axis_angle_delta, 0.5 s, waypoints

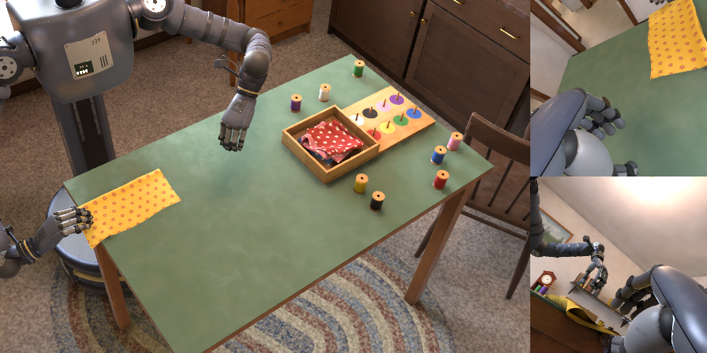R 453 -215 20, 9 93 -34, 3 34 94, 29, tips 15 25 124, 21 69 125, 4 70 125, -12 68 121, -28 70 109. L 505 221 133, 0 0 -100, -46 89 0, 41, tips 15 -19 124, 21 -75 125, 4 -75 125, -13 -75 122, -27 -77 110. Base. Camera 1472 -431 1310, -51 41 -75, 59 81 4

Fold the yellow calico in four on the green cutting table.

right position: 0.0 0.2 0.7; gripper: 1.5; thumb: 0.0 0.7 0.0; index: 0.0 -0.7 0.0; middle: 0.0 -0.9 0.0; ring: 0.0 -0.7 0.0; little: 0.0 -0.8 0.0
left position: 0.0 0.0 0.0; gripper: 4.0; thumb: 0.0 0.1 0.0; index: 0.0 0.1 0.0; middle: 0.0 0.0 0.0; ring: 0.0 0.0 0.0; little: 0.0 0.0 0.0
base: 0.0 0.0 0.0
